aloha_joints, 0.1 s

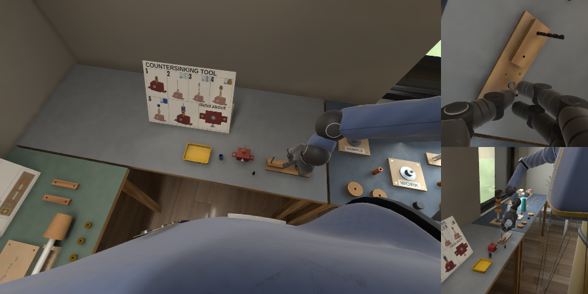R joints 67 63 -114 133 -60 -55 140, 449 -357 85, 29 -13 -95, 94 21 26, 0, tips 0 -12 177, 15 12 178, -15 7 177. Torso joints 920. Camera 119 -13 915, 46 -3 -89, -7 -100 0
[1.169, 1.100, -1.983, 2.319, -1.043, -0.968, 2.443, 0.00, 0.000, -0.012, 0.177, 0.015, 0.012, 0.178, -0.015, 0.007, 0.177, 0.920]

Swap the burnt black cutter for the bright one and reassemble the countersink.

[1.231, 1.139, -1.962, 2.392, -1.094, -0.926, 2.366, 0.00, 0.000, -0.008, 0.175, 0.015, 0.007, 0.177, -0.015, 0.008, 0.177, 0.920]
